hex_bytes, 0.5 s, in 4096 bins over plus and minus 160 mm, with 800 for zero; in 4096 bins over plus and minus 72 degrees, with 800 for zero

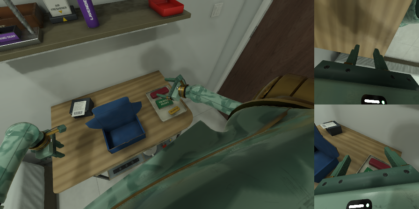R 34 524 491, -75 38 54, 44 -32 84, 95. L -460 614 164, 0 100 0, 47 0 -88, 40. Base. Camera 1561, 0 82 58, 100 0 0

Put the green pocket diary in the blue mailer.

2266A77119F34665C629E800800800800800800A39800800800
